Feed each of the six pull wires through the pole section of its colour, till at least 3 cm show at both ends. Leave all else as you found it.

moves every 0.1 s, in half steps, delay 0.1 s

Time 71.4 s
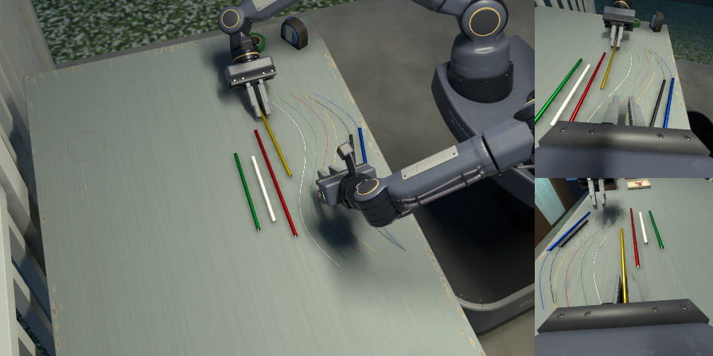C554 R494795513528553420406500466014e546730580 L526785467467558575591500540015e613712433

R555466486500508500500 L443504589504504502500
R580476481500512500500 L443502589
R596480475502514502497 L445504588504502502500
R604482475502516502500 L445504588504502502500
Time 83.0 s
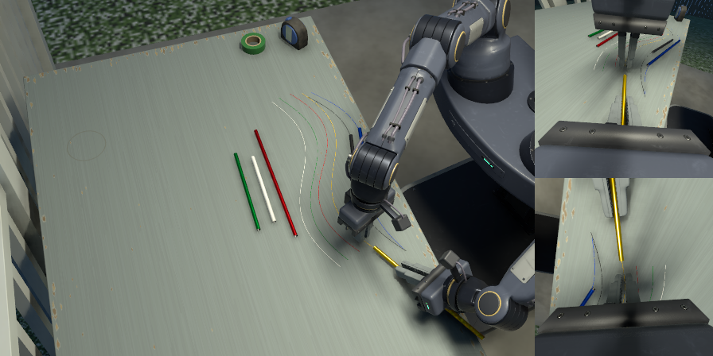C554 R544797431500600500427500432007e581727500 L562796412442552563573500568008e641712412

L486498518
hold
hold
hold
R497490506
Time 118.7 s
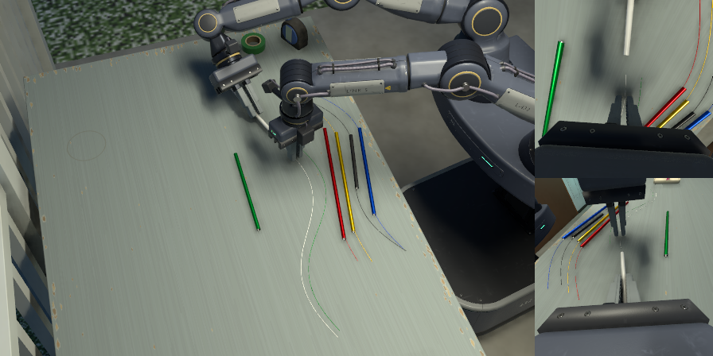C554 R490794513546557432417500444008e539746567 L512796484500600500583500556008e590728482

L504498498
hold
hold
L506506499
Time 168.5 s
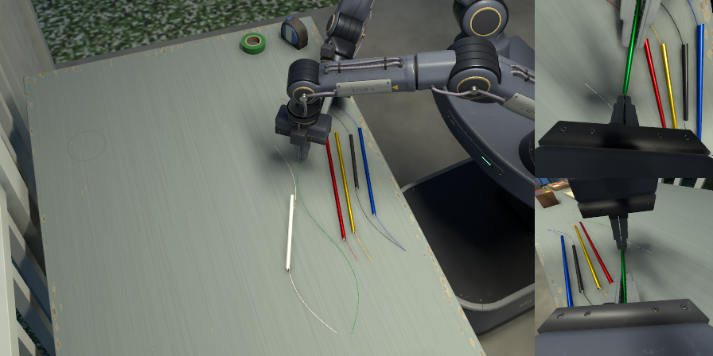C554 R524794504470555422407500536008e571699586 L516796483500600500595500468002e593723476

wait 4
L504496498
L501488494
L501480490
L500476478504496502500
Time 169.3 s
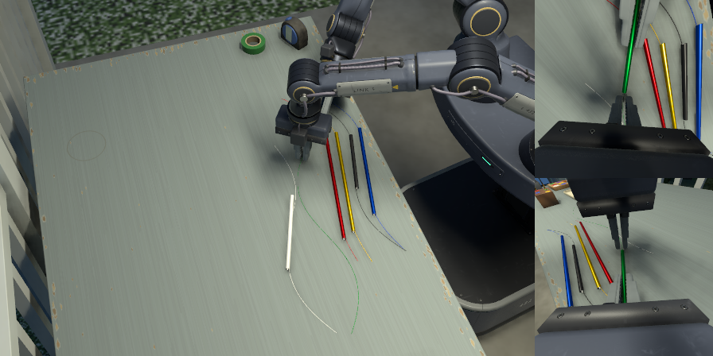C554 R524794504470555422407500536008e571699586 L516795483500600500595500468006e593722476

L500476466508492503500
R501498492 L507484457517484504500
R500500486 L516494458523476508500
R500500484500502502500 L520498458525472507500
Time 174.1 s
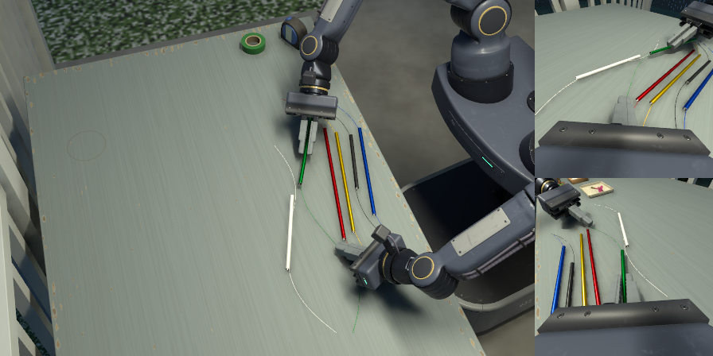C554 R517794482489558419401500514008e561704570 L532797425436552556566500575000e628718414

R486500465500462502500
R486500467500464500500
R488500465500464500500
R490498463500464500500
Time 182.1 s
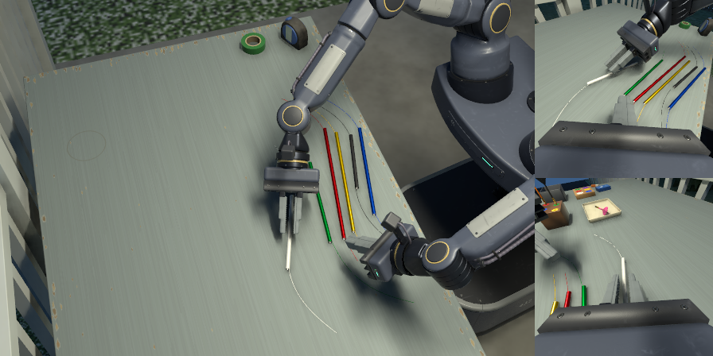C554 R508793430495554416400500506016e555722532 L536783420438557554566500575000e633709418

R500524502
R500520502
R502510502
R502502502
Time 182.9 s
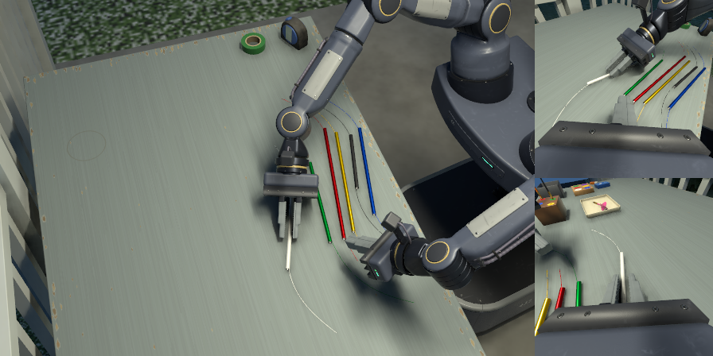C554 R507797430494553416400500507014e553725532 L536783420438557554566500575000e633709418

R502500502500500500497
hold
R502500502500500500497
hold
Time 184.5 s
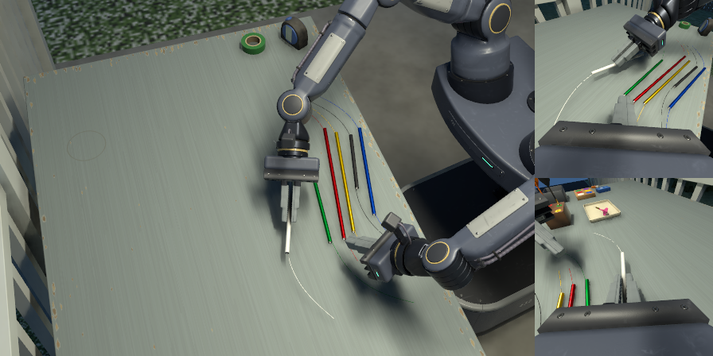C554 R507790438494554416400500507008e555718539 L536783420438557554566500575000e633709418

R502500610
R502502612500504500500 L499500506500502500500
R504500610500504500500 L487502530500508500500
R504500608500504500500 L476504555500514500500
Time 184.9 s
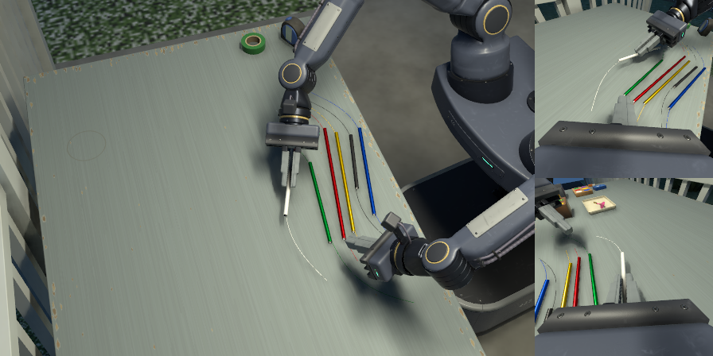C554 R508790460491553416401500511008e555711557 L536783421439557555566500575000e633709418

R502500608500504500500 L465508580498518500500
R502500610 L456510597498522500500
R502500610500504498500 L451512606500526500500
R502500610502504498500 L453512604500526500500
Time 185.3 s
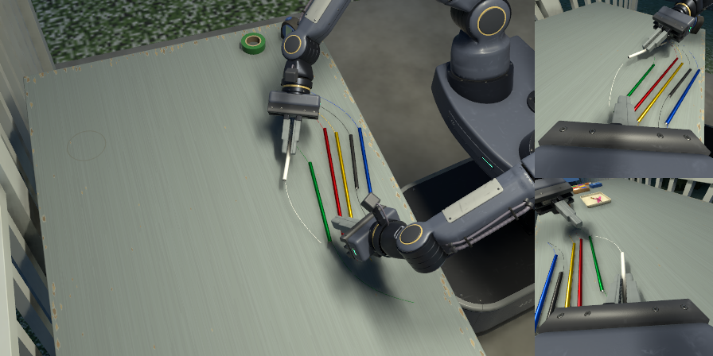C554 R508790483488553416401499514008e559707572 L529785436446557561575500566000e625712421

R502500610502504500500 L453512606500526500500
R504500606500504500500 L455510602500524500500
R502502596500504500500 L458512593500524500500
R501504584500504500500 L463512583500520502500
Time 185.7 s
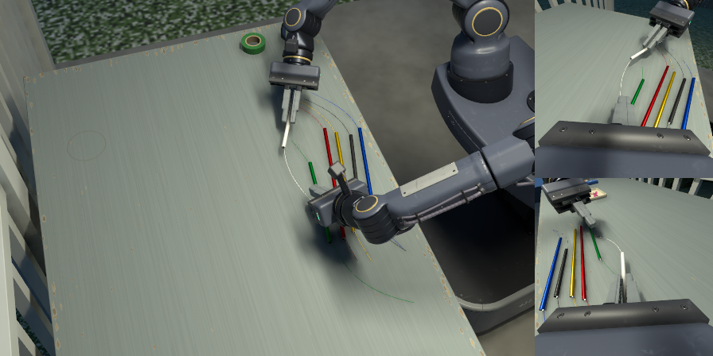C554 R508790506485554417402500517008e565703583 L519788457459558571586500551000e612718428

R502516552 L478520553500512502500
R502526522 L490526523
R502520504 L498520504500502500500
R502506500
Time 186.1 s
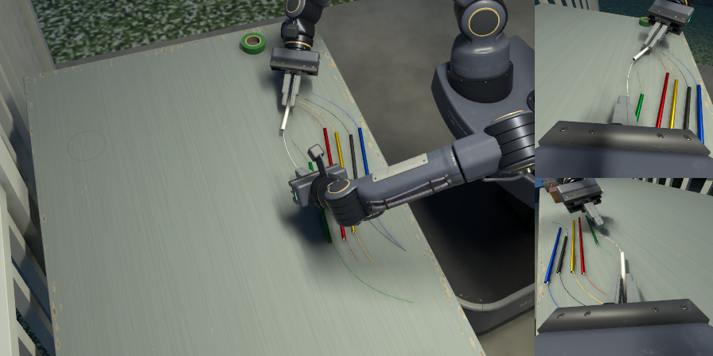C554 R508793518484554417402500519008e566704588 L513792469466558574591500542000e604724433

hold
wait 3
R502498498
R504498496 L504500498
hold
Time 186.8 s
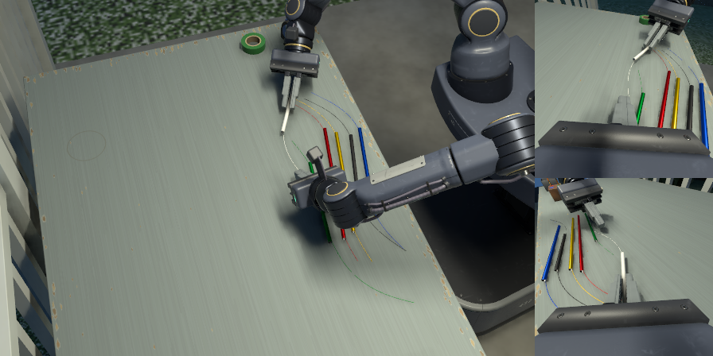C554 R508794518484554417402500519008e566704588 L513793469466558574591500541000e603725433

hold
hold
L504472496
L507450487500498500500
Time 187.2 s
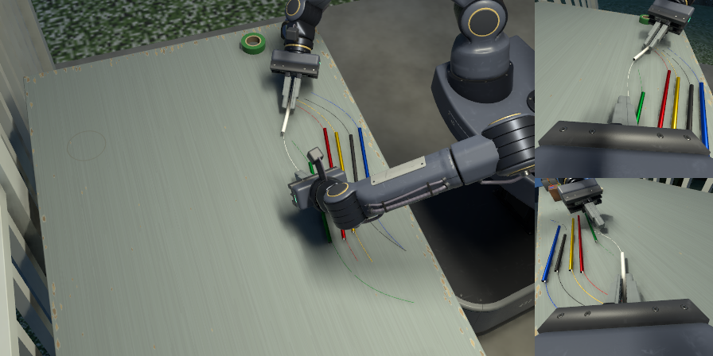C554 R508794517484554417402500519008e566704588 L513794469466558574591500541000e604725433

L521450474500494500500
L540470457500488500500
L560486439500480500500
R500496498 L575494427500476500500
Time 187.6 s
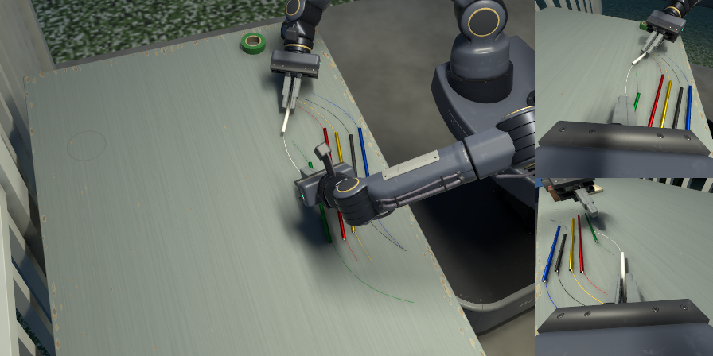C554 R508795517484554417402500519008e566704588 L517786464463558573589500545000e610718431

R493482495 L582498421500474500500
R489468491 L584496418500472502500
R488464481 L582496423500474500500
R491472469 L575498429500476500500
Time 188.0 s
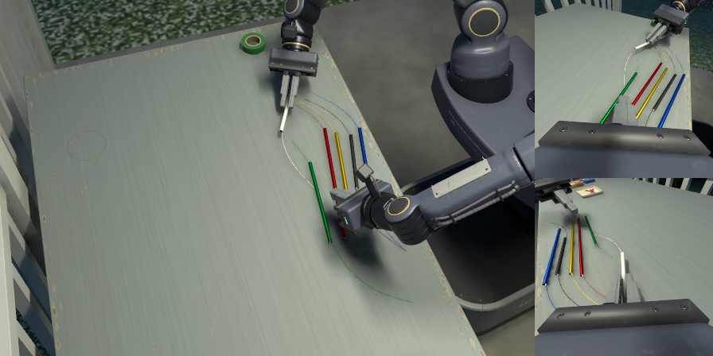C554 R507791516484554417402500519008e567703587 L533785448450557565579500561000e627708424

R494484442500498500500 L562500443500480500500
R499492418500496500500 L544500459500486500500
R501496401500494500500 L524498479
R503496399
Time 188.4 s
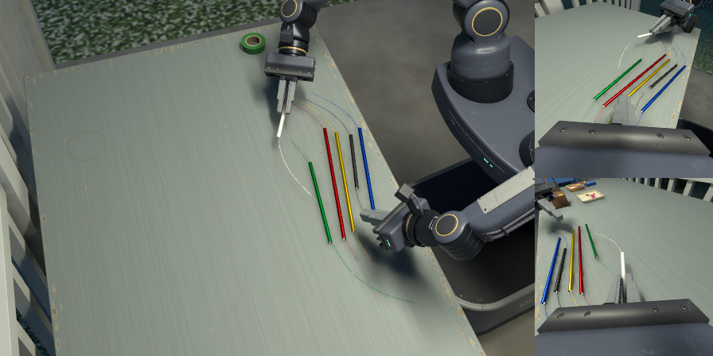C554 R505788508485554417402500518008e565703582 L545785437441557557570500572000e639703421

R503496401500496500500
R503496399498496502500
R501496401500496502500
R503496399500494500500
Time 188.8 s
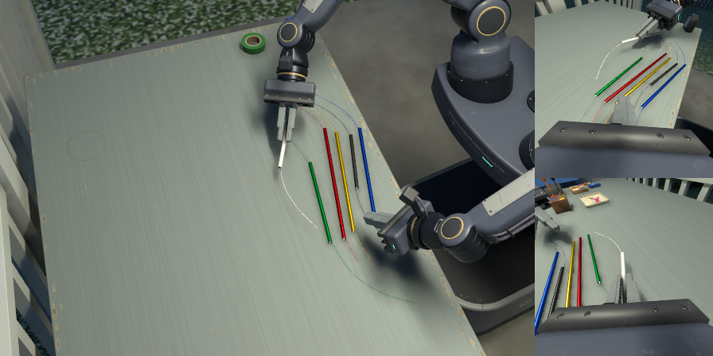C554 R506787484488554417401500514008e560706572 L546785435440557556569500573000e640702421

R503496399
R503498399500496500500
R503496399500496502500 L502498500
R503494403498496502500
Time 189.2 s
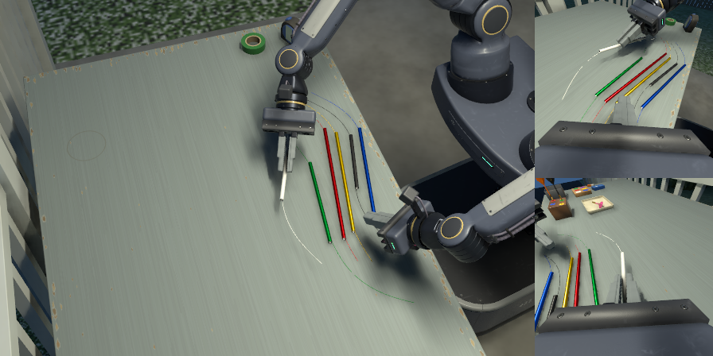C554 R506787463491554416401500511008e556710558 L546785435441557556569500572000e640702421

R501496403498496500500
R502498409500496500500
R507504431
R509512453
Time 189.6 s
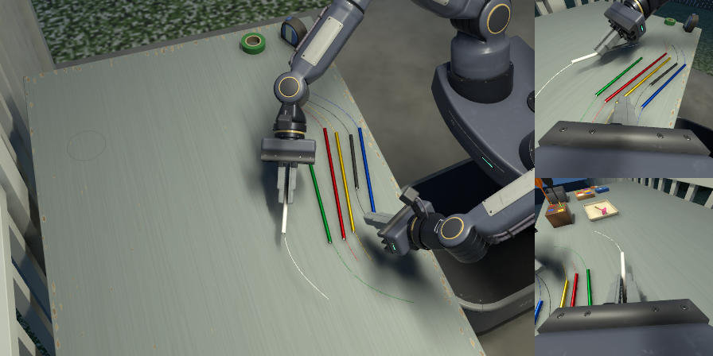C554 R506787443494554416400500507008e555715542 L546785435441557556569500572000e640702421

R508522467498500500500
R513528468
R511528475
R510526479
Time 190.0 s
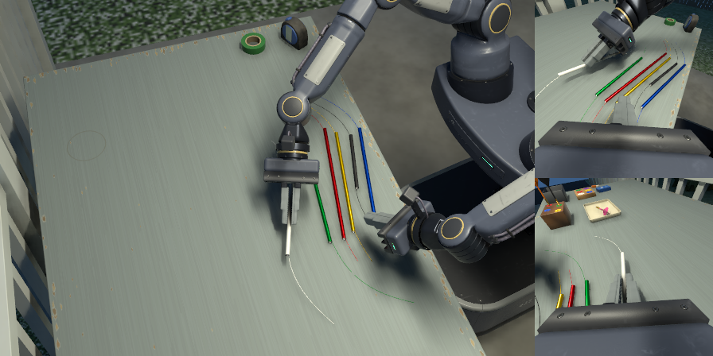C554 R508791434495554416400500507008e555720536 L547785435441557556569500572000e640702421

R507522489
R504520496500500500505
hold
hold
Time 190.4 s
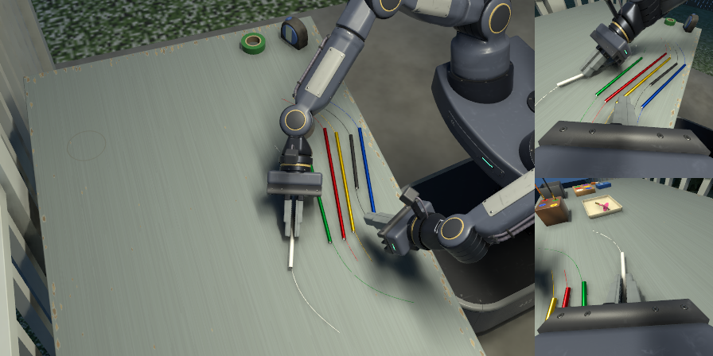C554 R509796431495554416400500507008e553724533 L547785435441557556569500572000e640702421

hold
hold
hold
hold
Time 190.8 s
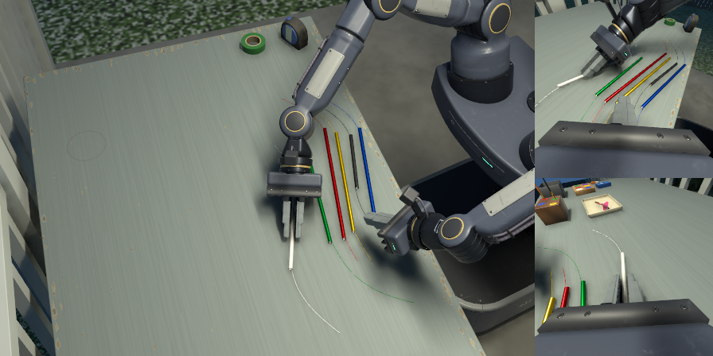C554 R509797430495554416400500506013e553724533 L547785435441557556569500572000e640702421

hold
R500496502
R496494502
R490496503
R488498503
R488500503
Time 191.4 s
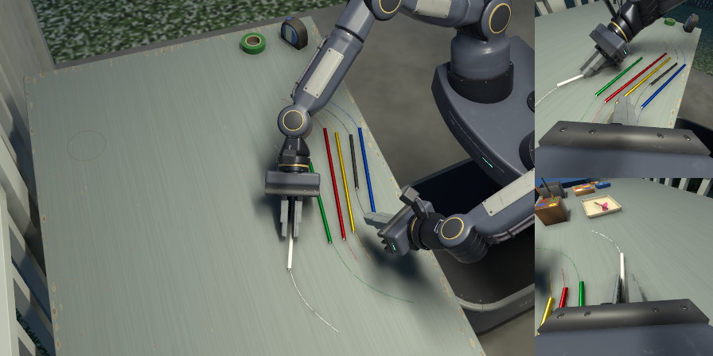C554 R508796431495554416400500506013e553724533 L547785435441557556569500572000e640702421

R488498503
R488498503
R486498504
R488498501
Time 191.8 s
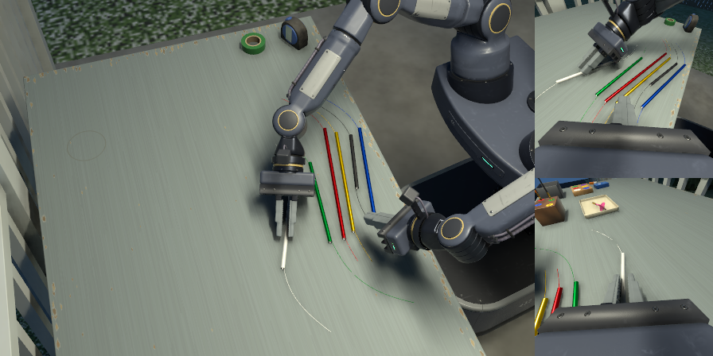C554 R505796431495554416400500506013e553726532 L547785435441557556569500572000e640702421

hold
R498498502
R500498502
hold
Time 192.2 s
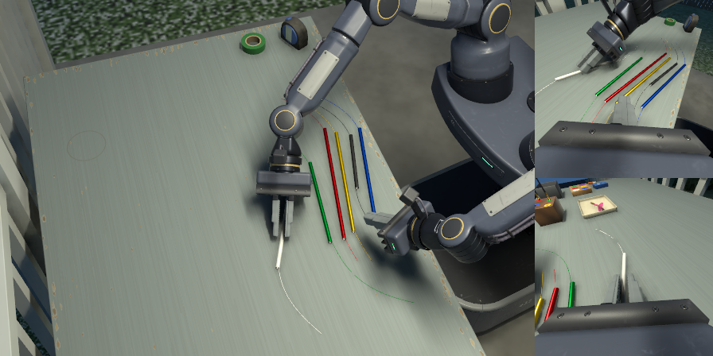C554 R504796431495554416400500506013e553727532 L547785435441557556569500572000e640702421

hold
hold
R502498504 L500500504
hold
R500498504 L498498504
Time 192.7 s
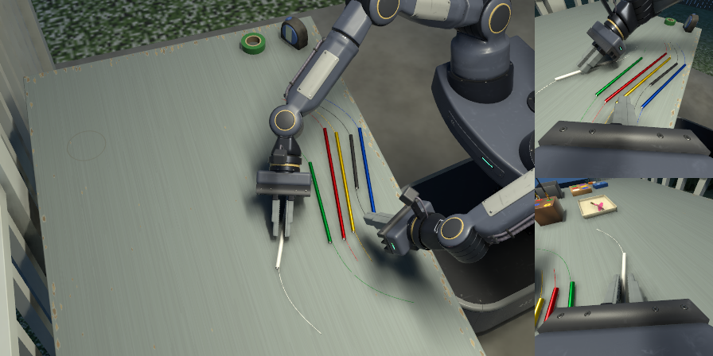C554 R504797431495554416400500506013e553727532 L546785435441557556569500572000e640702421

hold
hold
hold
L498498498
R502496502 L480502486500496500500
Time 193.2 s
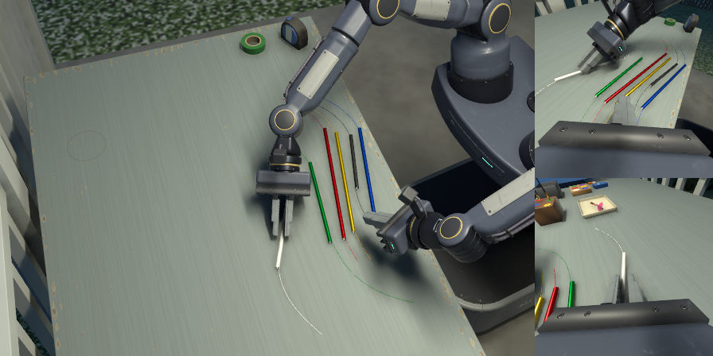C554 R503797431495554416400500506013e553727532 L546785435441557556569500572000e640702421

R502494502 L457504473500492500500
R500494502 L435506461500490502500
L424508452502488502500
L420508448502488502500
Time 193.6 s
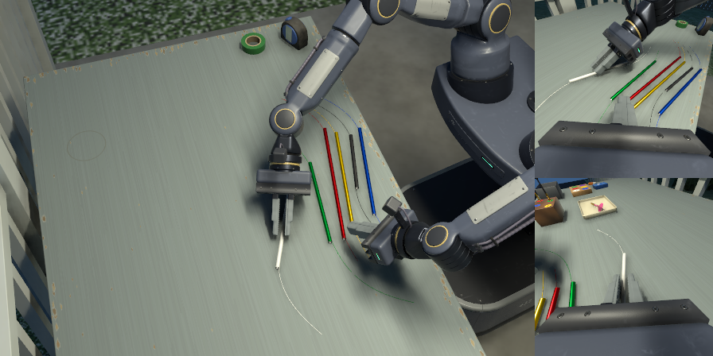C554 R503796431495554416400500507013e553726532 L536786429438557554565500576000e635706420

L418506447500488502500
R502498502 L420506448500488502500
L420508448500486502500
L418508449500486502500
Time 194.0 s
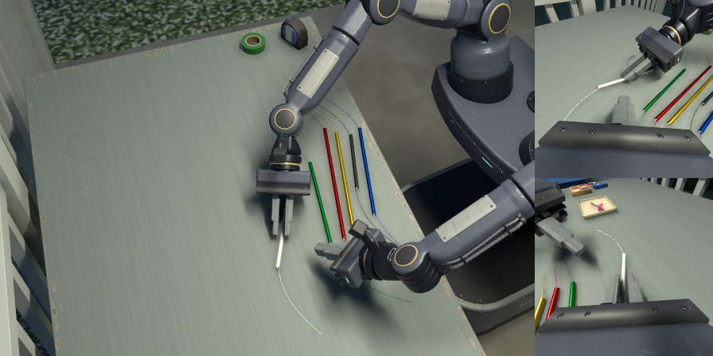C554 R504796431495554416400500507013e553726532 L519788418433556549559500581000e623717418

L422508450500486504500
L437510459500488504500
L455514471500492502500
L474522485
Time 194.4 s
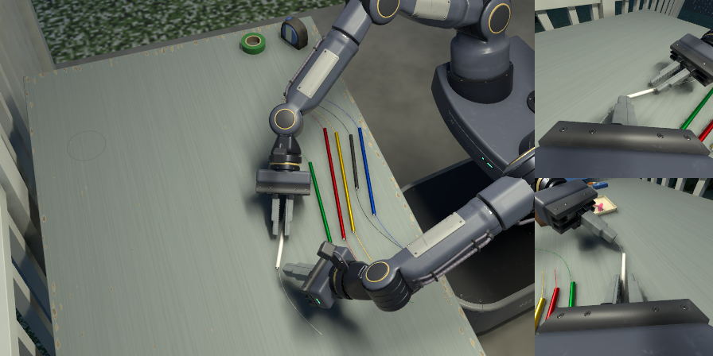C554 R503796431495554416400500507013e553726532 L504790408428555544552500585000e612730419

L489530495
L498530498
L502522500
L508510503
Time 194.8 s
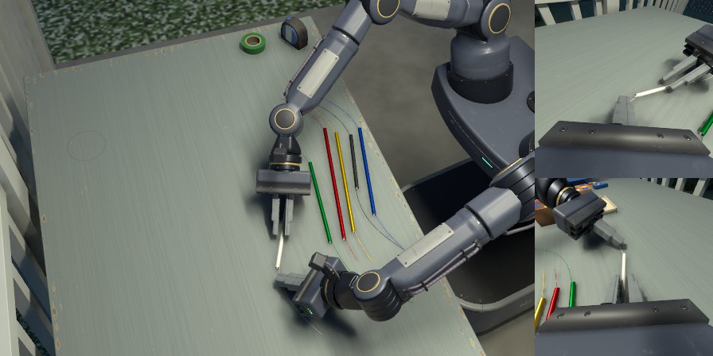C554 R504796431495554416400500506013e553726532 L502796406428554543551500586000e608738419

L517504504
L519504506
L519504506500502498500
L521502506
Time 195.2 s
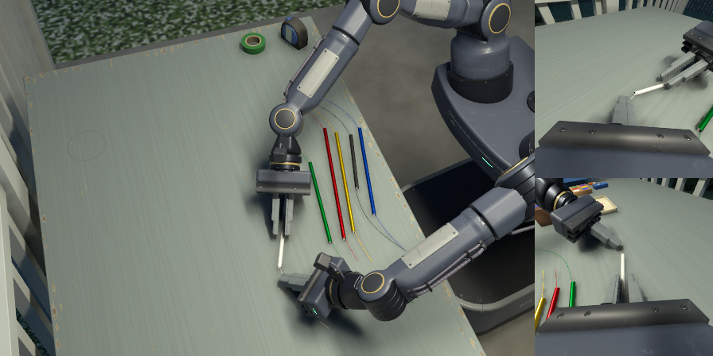C554 R504796431495554416400500506013e553726532 L504797407428554543551500586000e610736418

L521502504
L514502502498502500500
hold
hold
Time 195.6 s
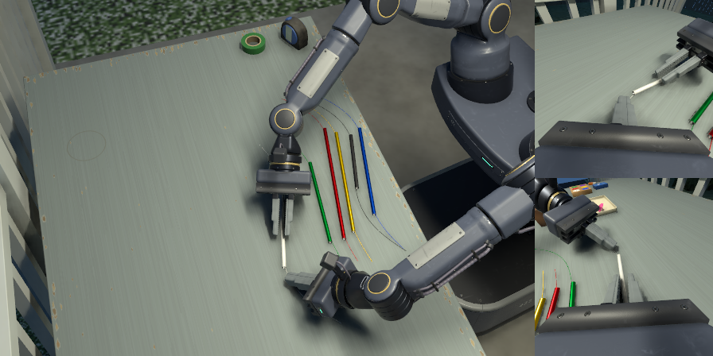C554 R504796431495554416400500506013e553726532 L507797407428554544552501585000e612733417

L502504502500500498500
hold
hold
R504500502
R506502501
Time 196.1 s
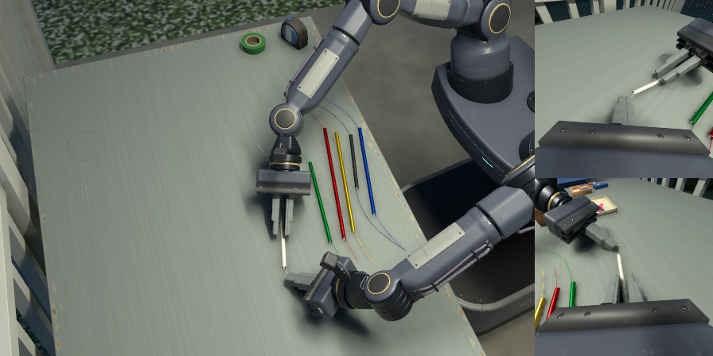C554 R504796431495554416400500506013e553726532 L507797407428554544552500585000e612734417

R504504502
R502506502
hold
hold
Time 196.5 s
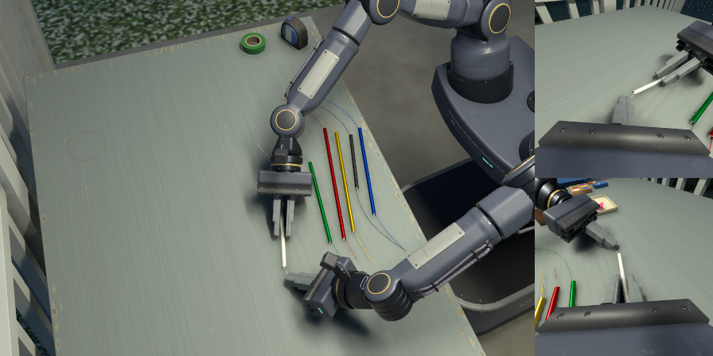C554 R504797431495554416400500507013e553726532 L507797407428554544552500585000e612734417

hold
R502500502500500500497
hold
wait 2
R502500502500500500497
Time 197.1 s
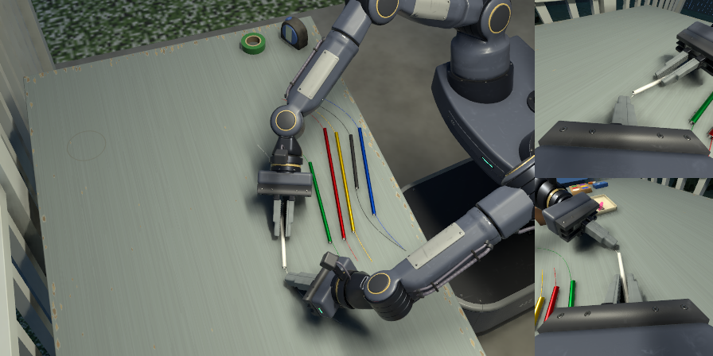C554 R504797431494554416400500507010e552727533 L507797407428554544552500585000e612734417

hold
hold
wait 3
R502496502
R505492506502500500500
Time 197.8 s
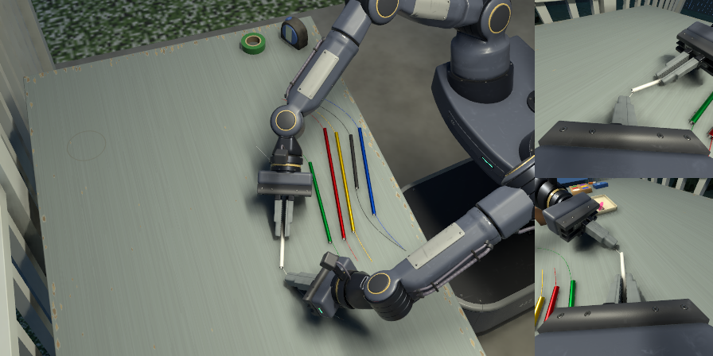C554 R504797431494553416400500507008e552727533 L507797407428554544552500585000e612734417

R512486515504502500500
R519482526508502499500
R520482536508504501500
R515488543
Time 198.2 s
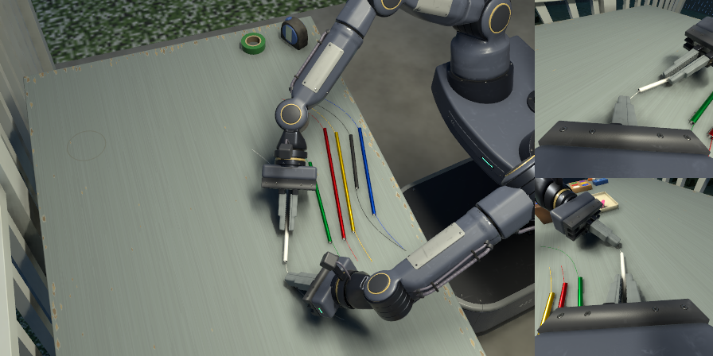C554 R507795435494557418400500507008e554722534 L507797407428554544552500585000e612734417

R511496545500502500500
R505498548500502498500
R507498549
R509498549
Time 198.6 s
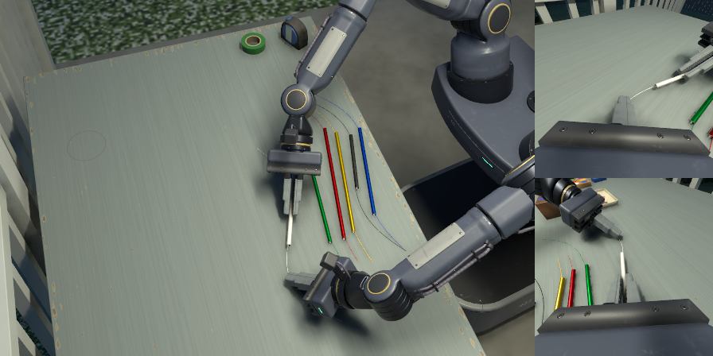C554 R509794444492558419400500510008e555716541 L507797407428554544552500585000e612734417

R511500549
R511500549
R511500547
R513498547
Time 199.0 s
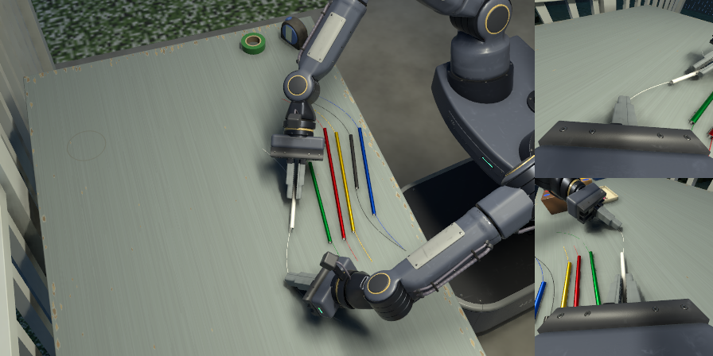C554 R510794453492558419400500510008e555713550 L507797407428554544552500585000e612734417

R511498547
R509498547500498500500
R505500546500490500500
R499500546500482500500
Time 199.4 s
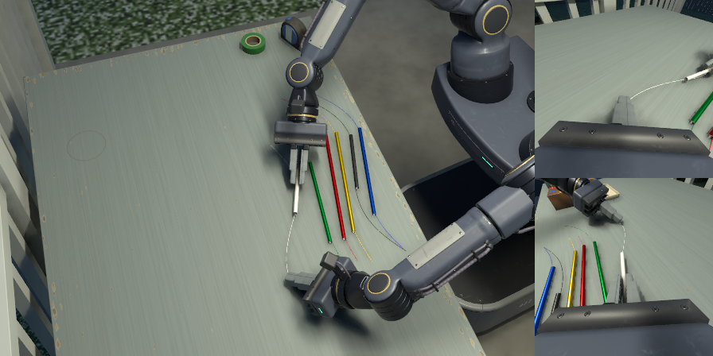C554 R513794463493558419400500509008e556711558 L507797407428554544552500585000e612734417

R489498543500474500500
R484498540500468500500
R482500538500464500500
R480500538500460500500
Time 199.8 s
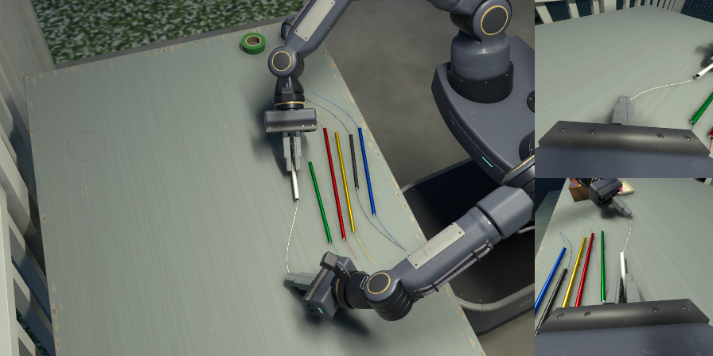C554 R510794472509558419401500489008e554712561 L507797407428554544552500585000e612734417

R476498537500458500500
R476498535500460500500
R476498535500462500500
R474498537500464500500
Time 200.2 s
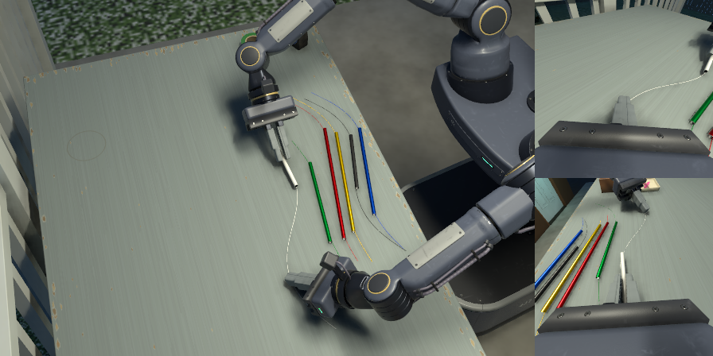C554 R505794480532558425408500461008e548722558 L507797407428554544552500585000e612734417

R476500537498470500500
R480502538498478498500
R482502540496488498500
R484502540496496498500
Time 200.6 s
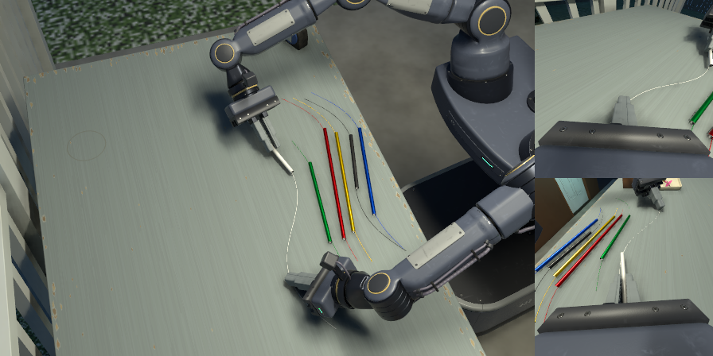C554 R500794488546557432417500444008e543735555 L507797407428554544552500585000e612734417

R489502529496498498500
hold
hold
hold
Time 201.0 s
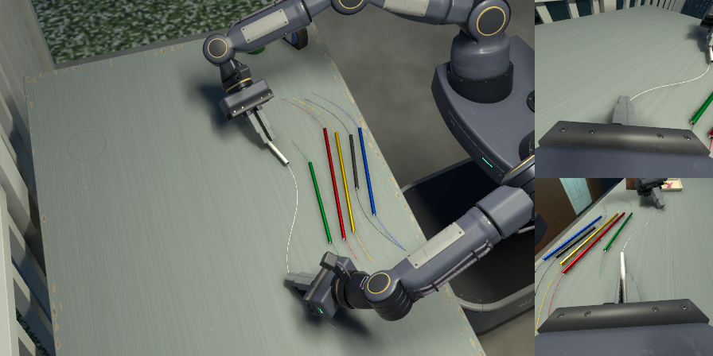C554 R497795493547555431418500443008e541740557 L507797407428554544552500585000e612734417

hold
hold
R490496517
R478492535
R471492545
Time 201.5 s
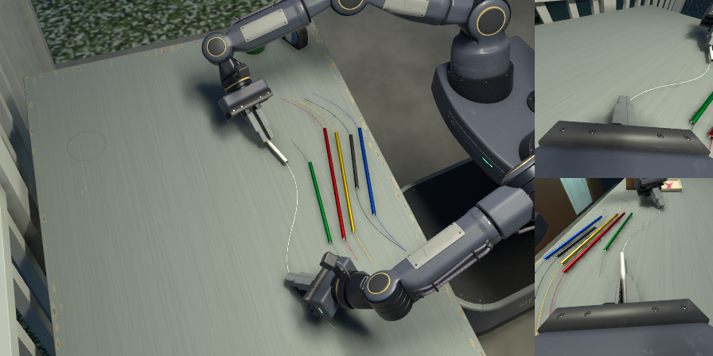C554 R496794494547555431418499443008e541740557 L507797407428554544552500585000e612734417

R475494543
R482496540500504500500 L502496502
R488496540500508500500 L502488502
R501494532500518500500 L502476504
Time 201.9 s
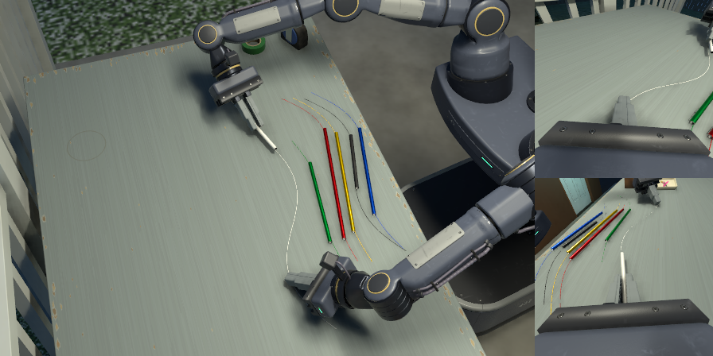C554 R491794503546555430417500445008e539746559 L507796407428554544552500585000e612733417

R513498527500526500500 L503466506
R523498526500532500500 L503466526500504500500
R527500527500534500500 L502478554500510500500
R529500529500536500500 L499490587500516500500
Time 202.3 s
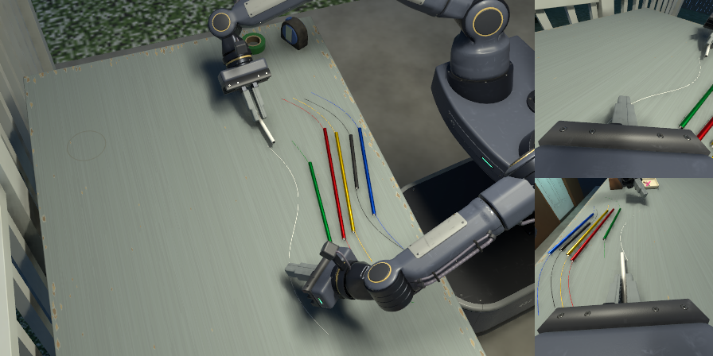C554 R493793509532555423408500461008e544732570 L507791411429555545554500584000e613730418

R529500529500538500500 L498494607498520500500
R529500529498538500500 L498498615498520498500
R529502529498536500500 L500500613500520498500
R530502531500538500500 L500498615500520498500
